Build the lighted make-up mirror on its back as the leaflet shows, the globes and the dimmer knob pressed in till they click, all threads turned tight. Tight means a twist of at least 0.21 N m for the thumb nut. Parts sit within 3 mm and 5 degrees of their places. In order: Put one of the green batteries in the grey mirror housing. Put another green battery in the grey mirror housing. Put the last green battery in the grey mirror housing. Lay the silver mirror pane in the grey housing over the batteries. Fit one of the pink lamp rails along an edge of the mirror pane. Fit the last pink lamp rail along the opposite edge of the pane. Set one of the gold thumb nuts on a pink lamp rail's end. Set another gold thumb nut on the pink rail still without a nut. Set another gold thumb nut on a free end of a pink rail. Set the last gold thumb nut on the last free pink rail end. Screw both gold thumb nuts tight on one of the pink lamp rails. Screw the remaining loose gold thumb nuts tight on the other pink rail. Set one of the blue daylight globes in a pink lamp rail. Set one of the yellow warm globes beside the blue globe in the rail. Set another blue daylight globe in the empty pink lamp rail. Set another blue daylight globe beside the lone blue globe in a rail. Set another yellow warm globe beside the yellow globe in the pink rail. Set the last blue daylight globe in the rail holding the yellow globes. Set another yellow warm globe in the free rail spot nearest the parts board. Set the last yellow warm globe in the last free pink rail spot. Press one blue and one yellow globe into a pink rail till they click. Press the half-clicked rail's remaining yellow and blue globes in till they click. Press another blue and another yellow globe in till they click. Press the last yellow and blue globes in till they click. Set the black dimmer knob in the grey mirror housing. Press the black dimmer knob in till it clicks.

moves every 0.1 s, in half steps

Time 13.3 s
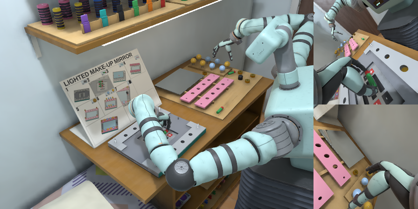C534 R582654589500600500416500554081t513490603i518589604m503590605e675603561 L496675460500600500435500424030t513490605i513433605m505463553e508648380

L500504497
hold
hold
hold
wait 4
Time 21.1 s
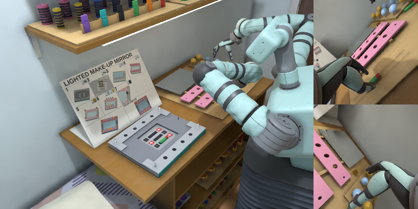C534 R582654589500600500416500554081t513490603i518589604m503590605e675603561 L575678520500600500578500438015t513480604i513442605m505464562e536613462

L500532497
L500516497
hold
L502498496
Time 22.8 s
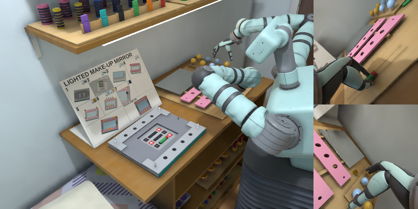C534 R582654589500600500416500554081t513490603i518589604m503590605e675603561 L575683520499600500578500438003t513473604i514451606m505463560e536616463

L500488497m500500497
L500472497
L497456495m500500497
L472452481
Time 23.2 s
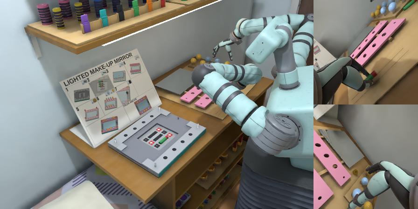C534 R582654589500600500416500554081t513490603i518589604m503590605e675603561 L575677520500600500578500438003t513473604i513451605m505463557e535613462

L440458464
L415476450m500500498e427506429
L399490442e414524411
L393496439500500500500
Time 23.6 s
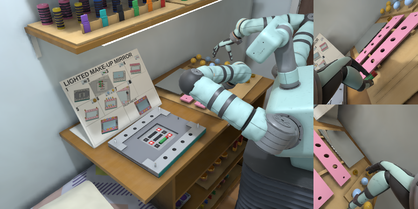C534 R582654589500600500416500554081t513490603i518589604m503590605e675603561 L557672510500600501578501437003t512473604i513451605m505463555e521612446

L393500439t501491498m500499498
L393498439498502501500
L394496438
L394498438
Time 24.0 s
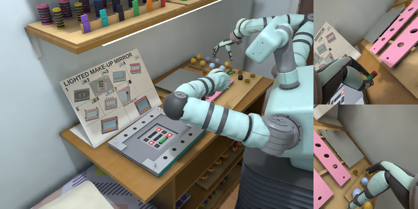C534 R582654589500600500416500554081t513490603i518589604m503590605e675603561 L533672496500600501577500436003t513472604i513451605m505462553e508619420

L393498439
L393498439500500500500
L393496439
L394496438500502503500
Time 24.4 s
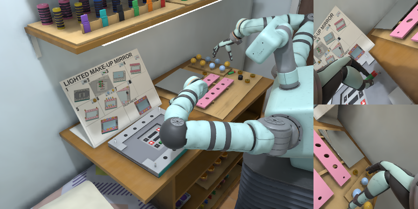C534 R582654589500600500416500554081t513490603i518589604m503590605e675603561 L509672483501600501577500436003t513472604i513451605m505462553e505625395

L395498440500502503500
L404500445
L419504452
L449512470
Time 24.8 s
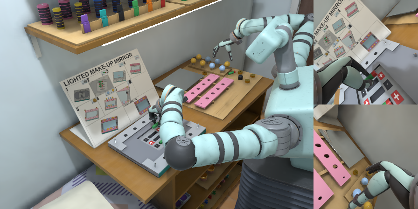C534 R582654589500600500416500554081t513490603i518589604m503590605e675603561 L487673471500600500576500435003t513472604i513451605m505462553e509628380

L479520488
L495512496
L502502499
hold
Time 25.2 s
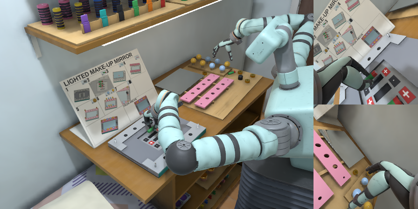C534 R582654589500600500416500554081t513490603i518589604m503590605e675603561 L484676469500600500576500436003t513472604i513451605m505462553e509630379

hold
hold
L502498499t502492498i501507498
hold
L503498500
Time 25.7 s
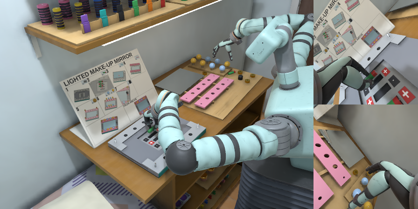C534 R582654589500600500416500554081t513490603i518589604m503590605e675603561 L485676469500600500576500436003t513472604i513450606m505462553e509630379

hold
hold
hold
L500510497500502500500
L499522496
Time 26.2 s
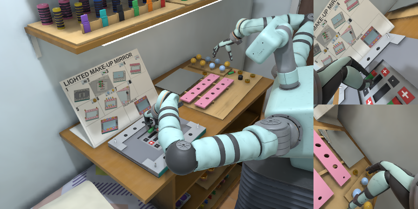C534 R582654589500600500416500554081t513490603i518589604m503590605e675603561 L485677469500600500576500435003t513472604i513450606m505462553e509630379

L499524496
L500518497502500499500
L503510498
L502502499500500500500
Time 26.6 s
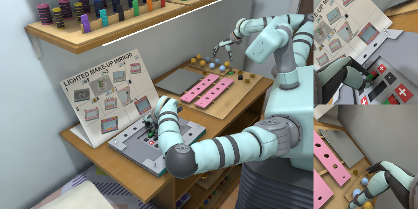C534 R582654589500600500416500554081t513490603i518589604m503590605e675603561 L484682469500600501576500435003t513472604i513450606m505462553e509633379

L502498499
hold
hold
L500496497500502500500
L499494496498506501500
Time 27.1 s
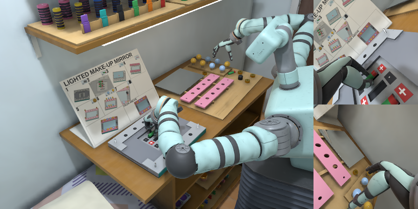C534 R582654589500600500416500554081t513490603i518589604m503590605e675603561 L484682469500600500575500434003t513472604i513450606m505462553e509633379

L499496496
L500500497
L502500499
hold
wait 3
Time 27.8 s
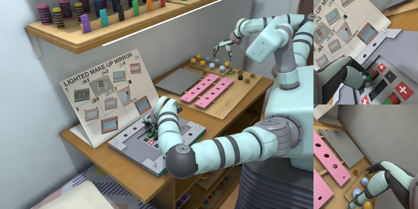C534 R582654589500600500416500554081t513490603i518589604m503590605e675603561 L484682469500600500574500433003t514472604i513450606m505462553e509633378

L502500499t500496499i500504499
Lt500499500i500501500
Lt500501500i500499500
Lt500501500i500498500
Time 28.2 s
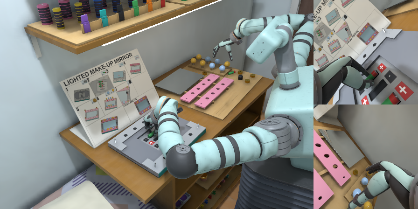C534 R582654589500600500416500554081t513490603i518589604m503590605e675603561 L484682469500600500574500433005t513474605i513450606m505462553e509633378

Lt500502500i500497500
Lt500502500i499496500
Lt500503500i499495500
hold
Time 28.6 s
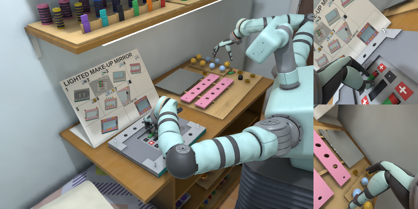C534 R582654589500600500416500554081t513490603i518589604m503590605e675603561 L484682469500600500574500433007t513475605i513448605m505462553e509633378

Lt501503499i500496500
Lt501503500i500496501
L500490497
L502476499t500499500
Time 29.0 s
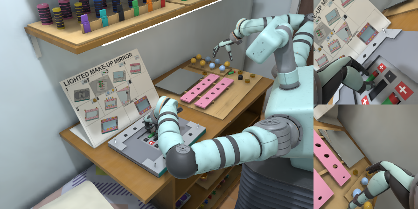C534 R582654589500600500416500554081t513490603i518589604m503590605e675603561 L484682469500600500574500433011t514478604i513445605m505462553e509633378

L502466499i500499500m500501503
L502466499t499498500i500501499m500500505
L502474499i500502499m500500505
L502486499m500500504
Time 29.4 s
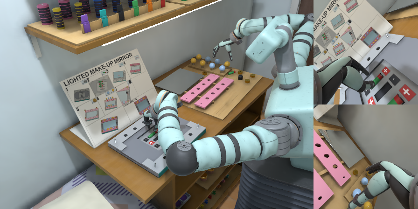C534 R582654589500600500416500554081t513490603i518589604m503590605e675603561 L484675469500600500574500433010t513476604i513444605m506463557e509630378

hold
Lm500500502
Lm500500502
L508490494500496500500
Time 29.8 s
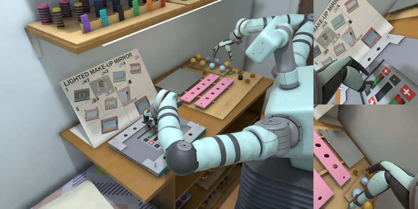C534 R582654589500600500416500554081t513490603i518589604m503590605e675603561 L484675469500600500574500433010t513476604i513445605m506463560e509630378

L522478487500490500500m500500502
L541460478502484499500
L560442467502476499500
L571432462500470500500m500500501
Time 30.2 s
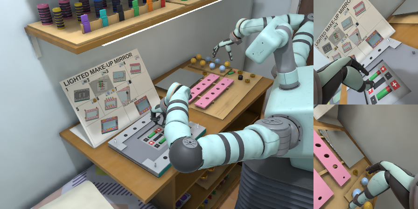C534 R582654589500600500416500554081t513490603i518589604m503590605e675603561 L495665463500600501584500445010t513476604i513445605m506463561e511624375

L573432460499468498500
L562442466499474498500
L543458474499482498500
L526474484499488498500
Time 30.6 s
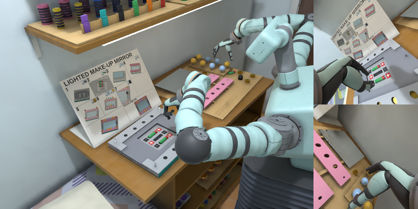C534 R582654589500600500416500554081t513490603i518589604m503590605e675603561 L506654457500600501592500461010t513476604i513445605m506463562e515614373

hold
L503494498
hold
hold
L502498499
